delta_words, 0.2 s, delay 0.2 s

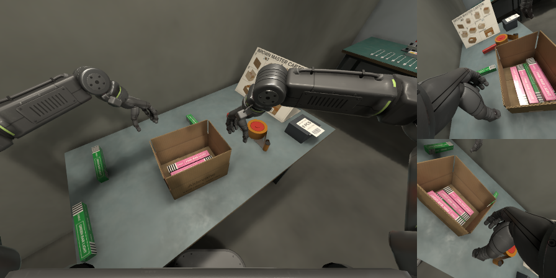R 95 379 336, 12 96 -23, -52 26 81, 56, tips 13 5 105, 18 73 106, 3 74 106, -11 74 102, -23 75 92. L -221 393 398, 7 96 -26, -63 -15 -76, 56, tips 13 -5 105, 18 -73 105, 3 -74 105, -11 -74 102, -23 -75 92. Base. Head 0 50. Camera 647, 0 77 64, 100 0 0

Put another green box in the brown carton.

R left 1 tipaway 0 open 1t500499499i500500500m500500500r500500500l500500500 L left 94 down 56 near 8 tipaway 8 cw 8 tipleft 4 close 1t500500500i500500500m500500500r500500500l500500500 B500500500
